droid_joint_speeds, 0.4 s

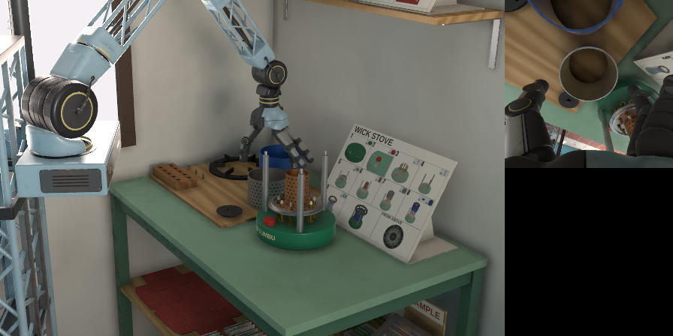R joints -46 44 -11 100 12 37 58, 604 416 956, 1 0 -100, 87 -50 1, 147, tips 0 -86 176, 30 125 157, 0 84 178, -30 125 157. Torso joints 610. Base. Camera 386 -1726 1717, 7 94 -34, 100 -8 1

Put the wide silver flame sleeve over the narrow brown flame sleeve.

[0.01, 0.03, 0.01, -0.01, 0.01, -0.03, 0.00, 0.03, 0.000, 0.000, 0.000, 0.000, 0.000, 0.000, 0.000, 0.000, 0.000, 0.000, 0.000, 0.000, 0.000, 0.000, 0.000, 0.000]
